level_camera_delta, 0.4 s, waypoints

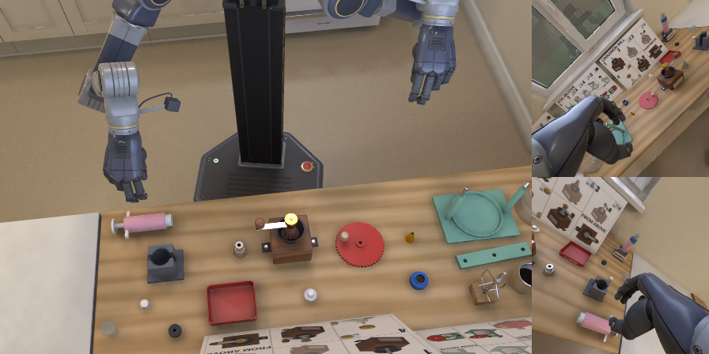R -285 928 545, 0 100 0, -3 0 -100, 32, tips 15 23 124, 23 70 125, 6 70 125, -10 40 66, -21 39 60. L 302 816 713, -1 100 -2, 10 2 100, 40, tips 15 -19 124, 24 -74 125, 7 -74 125, -10 -40 66, -21 -39 60. Base. Camera 1929, -2 85 52, 100 2 0

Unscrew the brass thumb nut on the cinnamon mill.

R499500500500500500501t500500500i500500500m500500500r500500500l500500500 L427542444452510520499t500500500i500500500m500500500r501500500l500500500 B500500500
